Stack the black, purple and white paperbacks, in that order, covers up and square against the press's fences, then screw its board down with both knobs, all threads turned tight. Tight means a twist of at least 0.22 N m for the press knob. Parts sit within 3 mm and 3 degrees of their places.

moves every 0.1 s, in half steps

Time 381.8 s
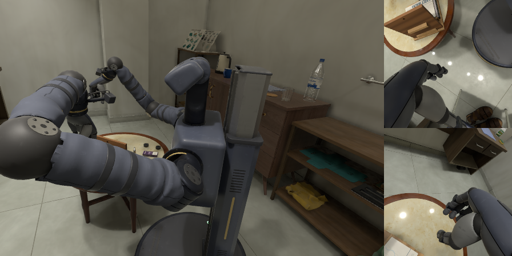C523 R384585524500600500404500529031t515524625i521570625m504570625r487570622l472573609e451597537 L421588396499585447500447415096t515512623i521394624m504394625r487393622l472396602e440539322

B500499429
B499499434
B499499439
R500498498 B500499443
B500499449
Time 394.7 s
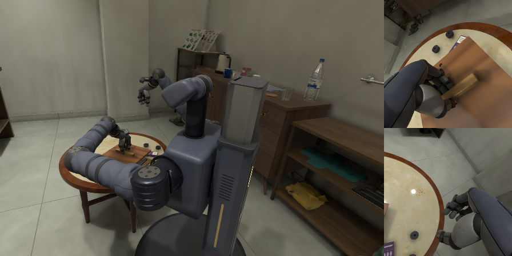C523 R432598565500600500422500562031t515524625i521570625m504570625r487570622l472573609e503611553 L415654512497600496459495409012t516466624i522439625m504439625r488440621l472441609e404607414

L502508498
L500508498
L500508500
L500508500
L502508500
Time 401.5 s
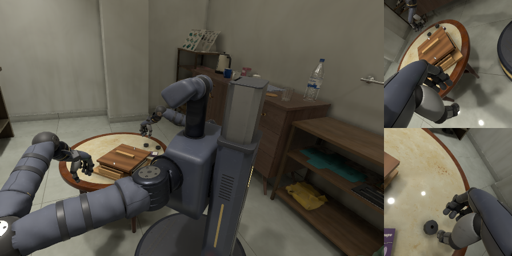C523 R433657571500600500411500545031t515524625i521570625m504570625r487570622l472573609e532630551 L400633424500600500464500407036t515479624i521428626m504428626r488427622l472425609e408601328

Rt500487502i501516503m500510502r501491495l501495499
Rt500474501i502524502m501523502r502473477l504481491
Rt500471499i502529498m502530500r502472460l507466471
Rt500477496i502521496m502526498r502481457l505472456
Rr500496468l501487463
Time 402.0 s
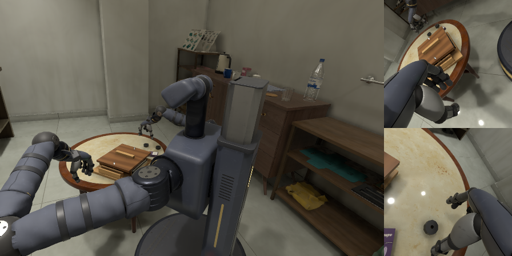C523 R433657571500600500411500545093t515493625i523602626m506600626r489540583l479539581e532630551 L400633424500600500464500407036t515479624i521428626m504428626r488427622l472425609e408601328

Rr500500485l500499482
Rr500501494l500502495
Rr501500498l500501497
Rl500501497
Rr500500499l501500498
hold
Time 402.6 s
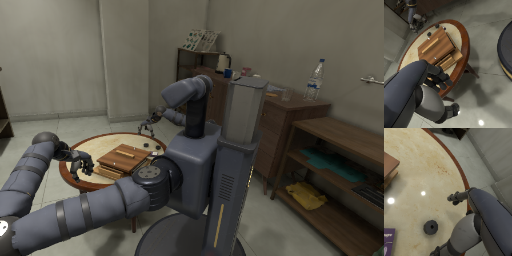C523 R433657571500600500411500545096t515488623i524606624m506606625r490540566l479539559e532630551 L400633424500600500464500407036t515479624i521428626m504428626r488427622l472425609e408601328

hold
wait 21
R500510500t500514502i500493501m500492500
R500518500t500518502i500488501m500488500
R500522500t500517501i500487500m500488500
R500522500t500512500i500488500m500488500
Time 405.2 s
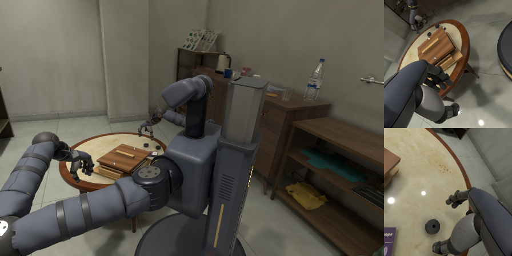C523 R433660571500600500411500545075t515504625i524594625m506595625r490540566l479539559e533631551 L400633424500600500464500407036t515479624i521428626m504428626r488427622l472425609e408601328

R500522500t500511500i500488500m500488500
R500522500t500507500i500487500m500488500
R500522500i500499500m500499500
R500522500t501510499i500498500m500498500r500500498l500500499
R500522500t500499500i500499500r500500499l500500501
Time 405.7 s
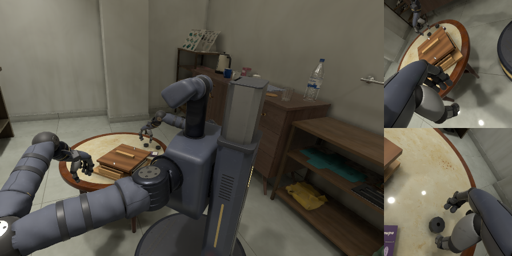C523 R433666571500600500411500545053t515516624i524583625m506584625r490540566l479539559e533632550 L400633424500600500464500407036t515479624i521428626m504428626r488427622l472425609e408601328

R500522500t501505500i499493500m500494500r500500499l500500499
R500520500t500497500i500497500m500497500r500500501l500500501
R500518500t500504500
R500516500t500497500m500498500
R500516500
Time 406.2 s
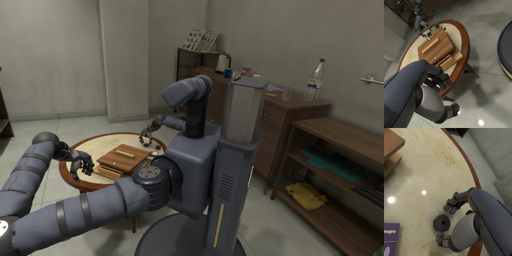C523 R433672571501600500411500545046t515518624i524578625m506580625r490540566l478539560e534634549 L400633424500600500464500407036t515479624i521428626m504428626r488427622l472425609e408601328

R500514500m500499500
R500514500
hold
hold
Rt500504500i500496500m500496500
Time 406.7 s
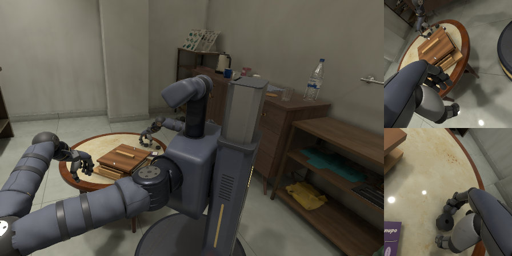C523 R433674571500600500411500545048t515515624i524578625m506579625r490540566l478539560e534635548 L400633424500600500464500407036t515479624i521428626m504428626r488427622l472425609e408601328

Rt500512500i500488500m500488500
Ri500488500m500488500
Rt500507500i500496500m500493500
Rt500504499i499498499m500498499r500500499l500500499
Rt501512497i499495499m500496498r500500497l501500497
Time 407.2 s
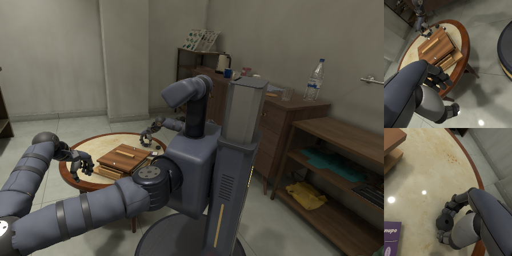C523 R433674571500600500411500545031t515523625i524569625m506569626r490540566l478539560e534635548 L400633424500600500464500407036t515479624i521428626m504428626r488427622l472425609e408601328

Rt502519494i499491497m499492496
Rt501518495i499491498r500500497l501501497
Rt501518495i499489497m500490496r500500497l501501497
Rm500490497r500500497
Rr500500497l500500498
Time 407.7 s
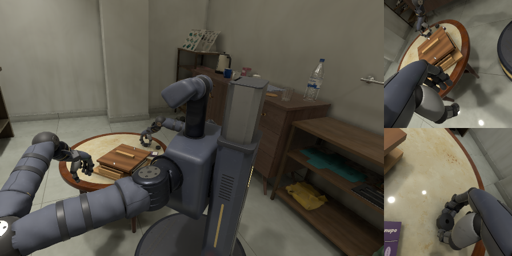C523 R433674571500600500411500545028t515526624i524568625m506569625r490540561l479540555e534635548 L400633424500600500464500407036t515479624i521428626m504428626r488427622l472425609e408601328

Rr500500497l500500498
hold
Rr500501498l500501498
hold
R500500498
Rr500501499l500501499
hold
R500500500
Rr499501499
hold
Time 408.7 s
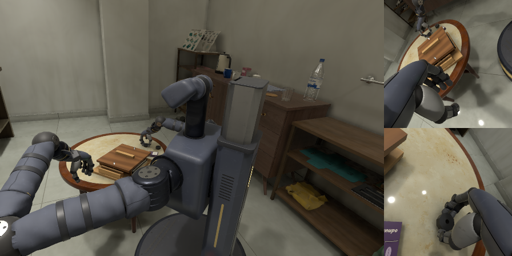C523 R433675571500600500411500545028t515525624i524568625m506569625r490541557l478542551e534635548 L400633424500600500464500407036t515479624i521428626m504428626r488427622l472425609e408601328

R500484500
R500456500
R497428494500496502500
R491412481500490500500
R485414466500480500500
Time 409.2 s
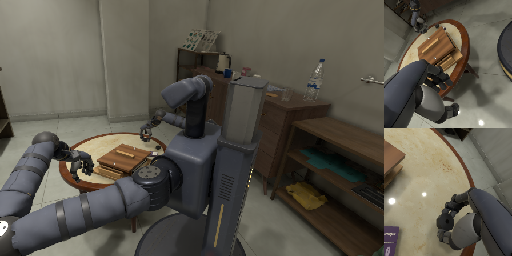C523 R433661569500600500409500542028t515525624i524568625m506569625r490542556l478542551e532631550 L400633424500600500464500407036t515479624i521428626m504428626r488427622l472425609e408601328

R480424452500472500500
R479438444500466500500
R478452442500464500500
R481464444500466500500
R485478444498466500500
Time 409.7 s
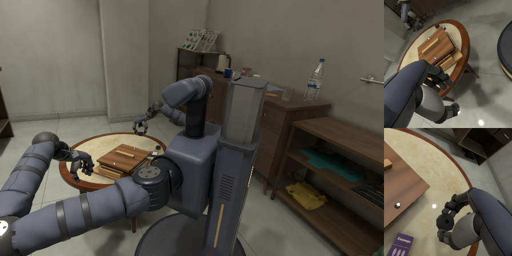C523 R427645555500600501401500513028t515525624i524568625m506569625r490542556l478542551e524629552 L400633424500600500464500407036t515479624i521428626m504428626r488427622l472425609e408601328

R489490443498466500500
R489500443500466500500
R491510443500466500500
R493518442500466500500
R493520448498468500500
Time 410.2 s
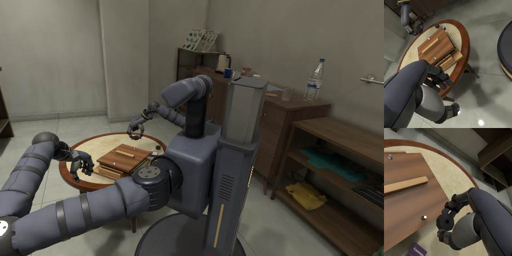C523 R424646539500600501402500481028t515525624i524568625m506569625r490542556l478542551e519631550 L400633424500600500464500407036t515479624i521428626m504428626r488427622l472425609e408601328

R494518456498474500500
R498514470500482500500
hold
hold
hold
R500502500
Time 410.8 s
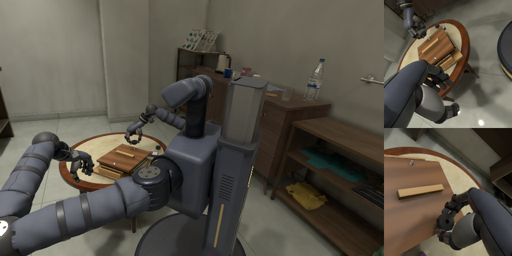C523 R423649533500600500406500467028t515525624i524568625m506569625r490542556l478542551e517633549 L400633424500600500464500407036t515479624i521428626m504428626r488427622l472425609e408601328

R500506502
R500510502
R500512502
R500512502
R500512502
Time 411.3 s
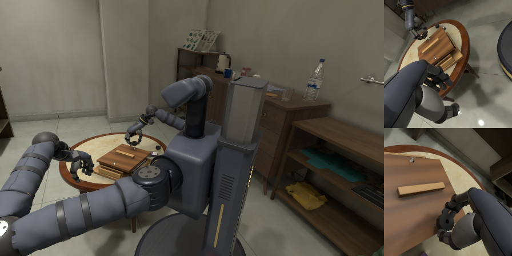C523 R423652533500600500406500467028t515525624i524568625m506569625r490542556l478542551e518634549 L400633424500600500464500407036t515479624i521428626m504428626r488427622l472425609e408601328

R500512500
R500510500
R500510500
R500510500
R500512500
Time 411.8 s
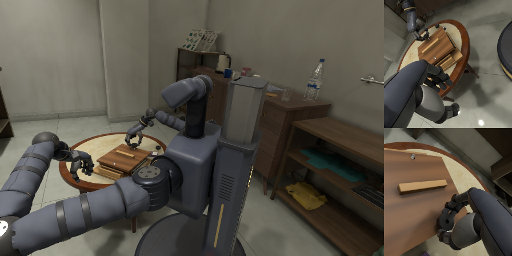C523 R423655533500600500406500467028t515525624i524568625m506569625r490542556l478542551e519635548 L400633424500600500464500407036t515479624i521428626m504428626r488427622l472425609e408601328

R502512500
R502508500
hold
R500502502
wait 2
R500504500500540498500
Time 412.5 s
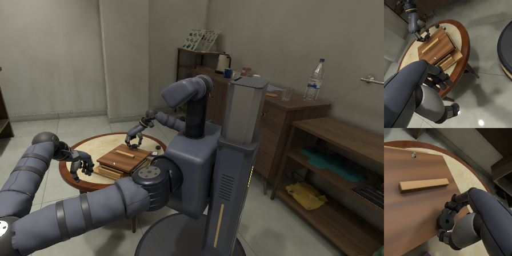C523 R423656533500600500406500467028t515525624i524568625m506569625r490542556l478542551e520635548 L400633424500600500464500407036t515479624i521428626m504428626r488427622l472425609e408601328

R502504500500580498500
R502504498500594500500
R502504498500596500500
R502504498500596500500
R500504498502596498500
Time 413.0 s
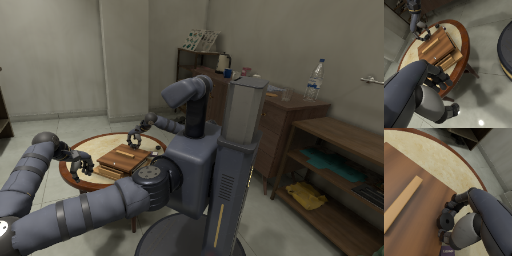C523 R423656533500600500411500546028t514526624i524568625m506569625r490542556l478542551e516640546 L400633424500600500464500407036t515479624i521428626m504428626r488427622l472425609e408601328

R500504498502596498500
R500504498500594498500
R499502496500576500500e438484488
R499502494502556498500e462420533
R499502496500546498500e470384548
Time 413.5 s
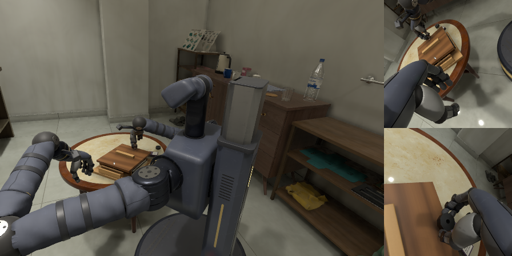C523 R423656533500600500466499594028t513526624i524568625m506570625r490542556l478542551e500636543 L400633424500600500464500407036t515479624i521428626m504428626r488427622l472425609e408601328

R502502498500546498500e466382537
R502504498498556498500e454382518
R500504498498568498500e446388501
R500502498500578500500e437396484
R499502496500588500500t504518496i498490498r500501499e436412472
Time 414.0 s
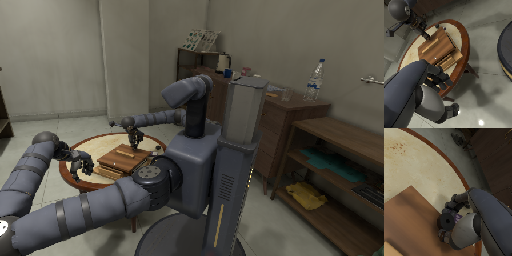C523 R423656533500600501523499597028t514526624i524568625m506569625r490542556l478542551e487605547 L401633424500600500464500407036t515479624i521428626m504428626r488427622l472425609e408601328

R499502496498580498500e448438470 Le500500500
R499502496498544498500
R500502498
hold
hold
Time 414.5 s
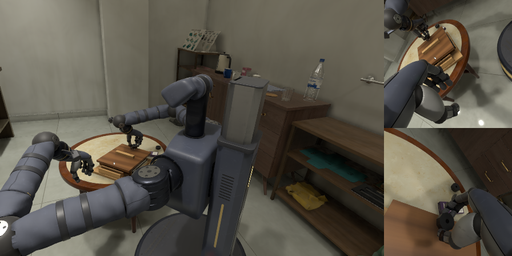C523 R423656533500600500556500583028t516526624i524569625m506569625r490543556l478542551e481597543 L401633424500600500464500407036t515479624i521428626m504428626r488427622l472425609e408601328

R501502496500502500500t501511497i499493498m500493498e498492498 Le500498500
Rt500502500i500499500m500499500e496486497
Rt500499500i500501500m500501500
R502502498498496500500t500498500i500502500m500503500e498486498
R502502500498486500500t500496500i500503500m500503500e504476501
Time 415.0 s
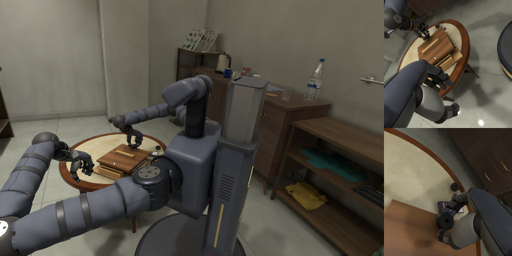C523 R423656533500600500556500583032t516524624i524571626m506571625r490543556l478542551e480594543 L400633424500600500464500407036t515479624i521428626m504428626r488427622l472425609e408601328

R502502500500472500500t499494500i500505500m500505500r500499501l500499501
R500500502500440500500t499494500m500503500r500497503l500500503
R501500504500408500500t499497500r500498506l501498505e552478530
R500498502498394502500i499500500l500499503
R500498500498392502500r500500503l501497504
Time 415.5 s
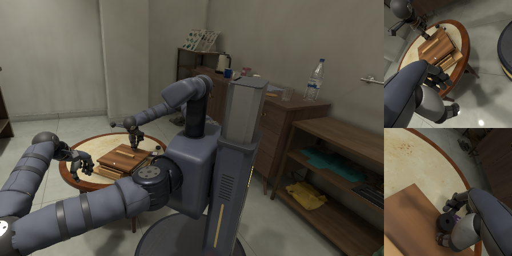C523 R423657533500600500496500600042t515518624i524576626m506575625r490540561l478540555e491589549 L400633424500600500464500407036t515479624i521428626m504428626r488427622l472425609e408601328

R500500502500392500500r500500502l501499503e589494535
R500500502500392500500r500500502l501499503
R500498500498392502500r500500502
R500498502498394502500r500500502e587506517
R498498502498406502500r500500502l500500501
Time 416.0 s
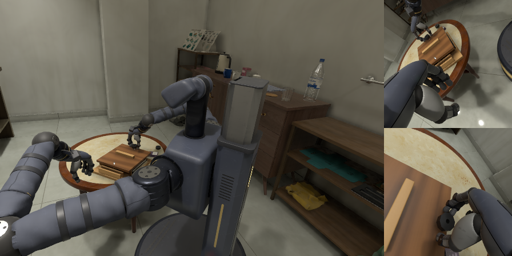C523 R424657533501600500413501549042t515518624i523575626m506575625r490540564l479539559e515589556 L401633424500600500464500407036t515479624i521428626m504428626r488427622l472425609e408601328

R498498502498418502500
R498500502498426502500
R498498502498430502500e512498500
R498498502498434500500
R498498502498434500500
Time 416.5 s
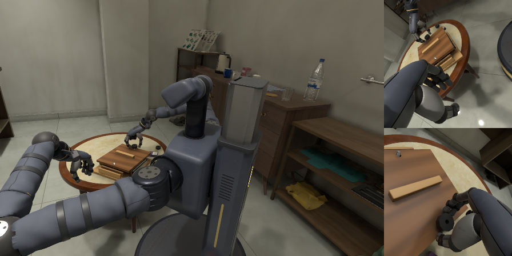C523 R423656533501600500402501481042t515518624i523575626m506575625r490540566l479539560e522590557 L400633424500600500464500407036t515479624i521428626m504428626r488427622l472425609e408601328

R498500500500432500500e484512500
R498500500500428502500
R498498498498422502500
R500500498498410500500e440522492
R500500498500398500500
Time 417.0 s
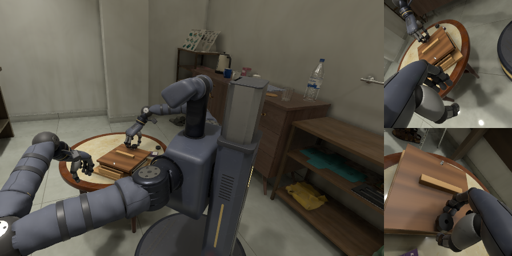C523 R423657533500600500439500421042t515518624i523575626m506575625r490540566l479539560e513595556 L401633424500600500464500407036t515479624i521428626m504428626r488427622l472425609e408601328

R498500496500392500500e408516476
R500500498500392500500
R500502498500392500500e400502459 Le500500500
R500502498502390500500
R500500498502390500500
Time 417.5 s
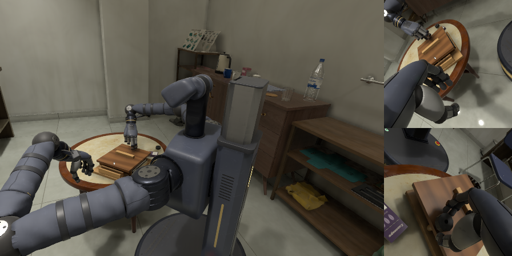C523 R423657533499600500535500406042t515518624i523575626m506575625r490540566l479539560e487598547 L400633424500600500464500407036t515479624i521428626m504428626r488427622l472425609e408601328

R502500500502392500500t500504500i500496500m500496500e423490451
R502500500502392500500t500511500i500489500m500489500
R500498502504396499500t500505499i500497499m500497499
R500500502504428499500t500499500i500497500m500498500
R500500502504468499500t500502499i500496499m500499499
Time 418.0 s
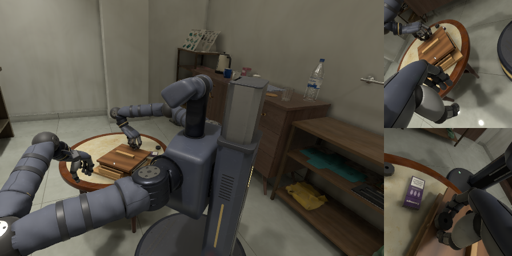C523 R423657532500600499595500469032t515523624i523571625m506569625r490540566l479539560e474596538 L400633424500600500464500407036t515479624i521428626m504428626r488427622l472425609e408601328

R500500502504488499500t500510498i500491499m500493499r500500499l500501499
R500500502502494500500t501519496i499489498m500490498r500500497l501500497
R500500502500500500500t502521495i499487497m500491497l501501497
R500500502500510500500r500500497
R498500502502542500500t502517496m499493497r500500497l501501497e507502505
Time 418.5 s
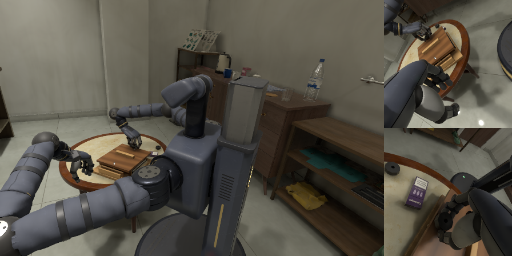C523 R423657532500600500596500472027t514525624i524569626m507565625r490540563l479539557e474596538 L400633424500600500464500407036t515479624i521428626m504428626r488427622l472425609e408601328

R498500502502576500500t503515496i498490497m499494498
R500500502500594500500r500500497l500500498e536508530 Le500500498
R500500502500602500500t505516496i498489497m500493498r500501497l500500498
R500498502500604500500t505519495i498488497m500492497l500500498e570506545
R500498502498604500500t505520495r500501498l500501498
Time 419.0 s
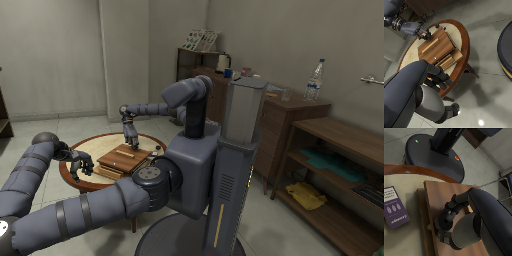C523 R423657533500600501543501410027t513525624i524568626m506565625r490541558l479540553e485598546 L400633424500600500464500407036t515479624i521428626m504428626r488427622l472425609e408601328

R500498502498604500500r500501498e591496547 Le500500498
R502498502500604500500t505520494l500501499
R502498500500604500500e601490535
R502498500500604502500t506520494r499501499l500501499
R504500499500598502500e583478517
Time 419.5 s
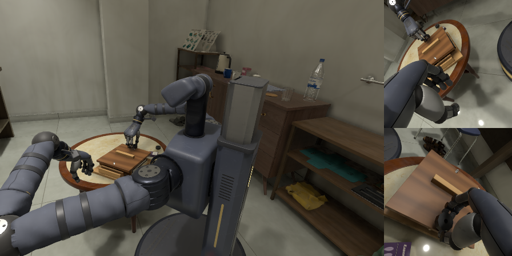C523 R423657534501600501450501414027t514525624i524568626m506565625r490542556l478541551e509596555 L400633424500600500464500407036t515479624i521428626m504428626r488427622l472425609e408600328

R504498498498592502500
R502498498498582500500e547464504
R502500498498572500500
R501500496500566500500
R503500496500564500500
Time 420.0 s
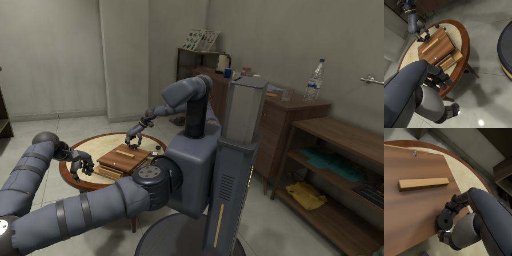C523 R423657534501600500404501470027t514525624i524568626m506565624r490542556l478542551e521588556 L400633424500600500464500407036t515479624i521428626m504428626r488427622l472425609e408601328

R503500494500562500500e510498501
R501500494500564500500e504520503
R501500494500566500500
R501500494502576500500
R499500494502586500500
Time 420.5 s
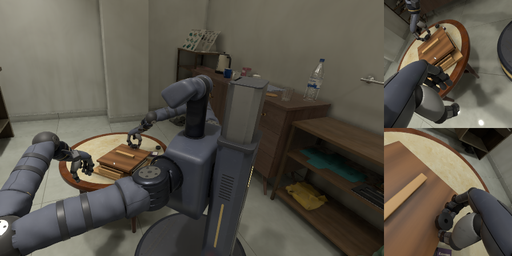C523 R424657534501600500405501533027t514525624i524568626m506565625r490542556l478542551e519589556 L401633424500600500464500407036t515479624i521428626m504428626r488427622l472425609e408601328

R499500494500592500500
R499500494500598500500t507521495r500501500e417492483
R499500494502602500500
R497500494502604500500
R497500494502604500500e404502462
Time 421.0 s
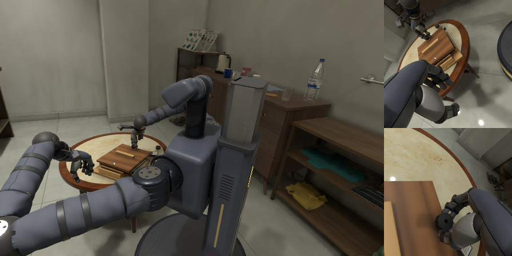C523 R424657534500600500469500595027t514525624i523568626m506565624r490543556l478542551e499589552 L401633424500600500464500407036t515479624i521428626m504428626r488427622l472425609e408601328

R495500495500604498500
R495500495500604498500t507520495m500493498e417490454
R495500495502602498500e425466449
R496500497502572500500
R496500499502532500500t507518495m500493497e478492483
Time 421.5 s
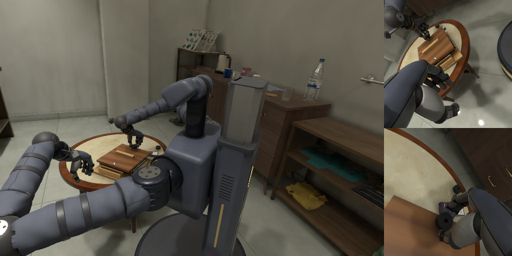C523 R424657533500600500553500585027t515526624i524569626m506566625r490543556l478542551e480586541 L400633424500600500464500407036t515479624i521428626m504428626r488427622l472425609e408601328

hold
Rt506517495m500493497
Rt505515496i499489497m500494498
Rt502507499i499495499m500497499
R498500498500502502500t500499500i500501500m500501500
Rt500498500i500502500m500502500
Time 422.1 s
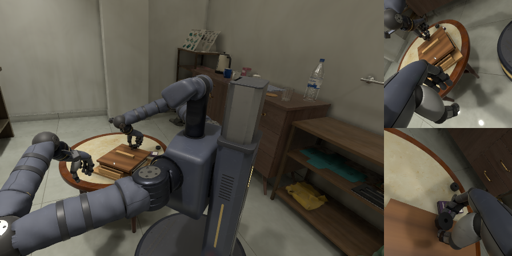C523 R424657533500600501557499582029t515525624i524570626m506566625r490543556l478542551e479585541 L401633424500600500464500407036t515479624i521428626m504428626r488427622l472425609e408601328

R498500500500498500500t501497500i500503500m500503500
R498500500500490500500t501496500i500503500m500503500
R498500500500478500500t500495500i500505500m500508500r500499502l500499501
R498500502500450500500i500503500m500508500r500498506l501498505
R498500502498416500500m500506500r500499505l500499504e546482526
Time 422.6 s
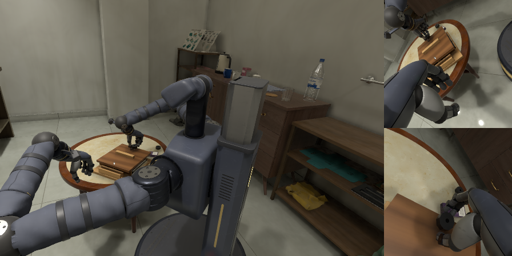C523 R423657533500600500539499592041t515519624i524576626m506575625r490542558l478541552e481584542 L400633424500600500464500407036t515479624i521428626m504428626r488427622l472425609e408601328

R500500502498398500500m500501500r500499503l501498504
R502498502500392502500r500500502l501498503e580484538
R502500502500392502500i500499499r500500502l501499503
R500500500500392500500r500500502e593502536
R500500502498392500500r500500502
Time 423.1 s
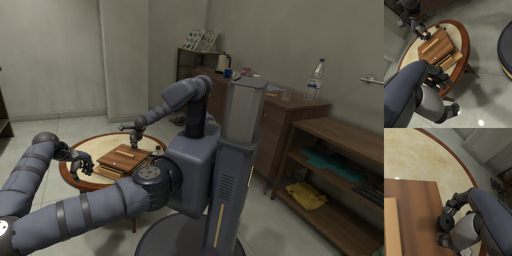C523 R423657533501600500444500583042t515518624i524575625m506576625r490541563l479539558e503582552 L400633424500600500464500407036t515479624i521428626m504428626r488427622l472425609e408601328

R500498502498392502500r500500502l500500502e594510524
R500498502498404502500
R500500500498420502500e547494506
R498502500498428500500r500499501
R498498502498432500500
